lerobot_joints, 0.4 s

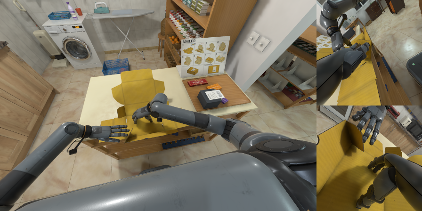R joints 25 35 -55 109 53 -56 -21, 451 15 858, 2 2 -100, 19 98 2, 85, tips 17 -4 124, 28 97 124, 6 98 125, -17 98 121. L joints -8 59 -19 120 92 -61 -68, 372 211 861, 2 -16 -99, -5 99 -16, 29, tips 58 -103 74, 33 -143 93, 6 -153 101, -22 -145 97. Torso joints 745. Base. Head -12 55. Camera 119 -14 1489, 56 -12 -82, -21 -98 0
{"right_j1.pos": 25.5, "right_j2.pos": 35.1, "right_j3.pos": -54.6, "right_j4.pos": 108.6, "right_j5.pos": 52.9, "right_j6.pos": -55.7, "right_j7.pos": -20.9, "right_grip.pos": 89, "right_thumb_x.pos": 16.9, "right_thumb_y.pos": -4.3, "right_thumb_z.pos": 123.8, "right_index_x.pos": 28.2, "right_index_y.pos": 97.2, "right_index_z.pos": 124.4, "right_middle_x.pos": 5.6, "right_middle_y.pos": 97.8, "right_middle_z.pos": 124.6, "right_ring_x.pos": -17.1, "right_ring_y.pos": 97.5, "right_ring_z.pos": 120.8, "left_j1.pos": -8.1, "left_j2.pos": 58.9, "left_j3.pos": -18.9, "left_j4.pos": 119.6, "left_j5.pos": 92.0, "left_j6.pos": -60.9, "left_j7.pos": -68.2, "left_grip.pos": 30, "left_thumb_x.pos": 58.4, "left_thumb_y.pos": -102.8, "left_thumb_z.pos": 74.0, "left_index_x.pos": 33.5, "left_index_y.pos": -143.4, "left_index_z.pos": 93.2, "left_middle_x.pos": 5.6, "left_middle_y.pos": -152.9, "left_middle_z.pos": 100.9, "left_ring_x.pos": -21.9, "left_ring_y.pos": -144.7, "left_ring_z.pos": 96.6, "t1.pos": 745.1, "forward.pos": 0.0, "left.pos": 0.0, "turn_left.pos": 0.0, "pan.pos": -12.0, "tilt.pos": 54.9}

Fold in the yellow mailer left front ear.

{"right_j1.pos": 25.3, "right_j2.pos": 34.9, "right_j3.pos": -55.0, "right_j4.pos": 107.3, "right_j5.pos": 53.2, "right_j6.pos": -55.3, "right_j7.pos": -21.6, "right_grip.pos": 73, "right_thumb_x.pos": 17.7, "right_thumb_y.pos": 1.5, "right_thumb_z.pos": 124.4, "right_index_x.pos": 28.1, "right_index_y.pos": 97.3, "right_index_z.pos": 124.3, "right_middle_x.pos": 5.6, "right_middle_y.pos": 94.5, "right_middle_z.pos": 125.6, "right_ring_x.pos": -17.3, "right_ring_y.pos": 97.4, "right_ring_z.pos": 120.8, "left_j1.pos": -13.4, "left_j2.pos": 61.5, "left_j3.pos": -13.2, "left_j4.pos": 118.3, "left_j5.pos": 97.0, "left_j6.pos": -61.4, "left_j7.pos": -73.5, "left_grip.pos": 31, "left_thumb_x.pos": 58.7, "left_thumb_y.pos": -102.6, "left_thumb_z.pos": 73.9, "left_index_x.pos": 33.5, "left_index_y.pos": -144.1, "left_index_z.pos": 93.2, "left_middle_x.pos": 5.6, "left_middle_y.pos": -153.6, "left_middle_z.pos": 100.6, "left_ring_x.pos": -21.5, "left_ring_y.pos": -144.3, "left_ring_z.pos": 96.6, "t1.pos": 744.5, "forward.pos": 0.0, "left.pos": 0.0, "turn_left.pos": 0.0, "pan.pos": -12.1, "tilt.pos": 54.8}
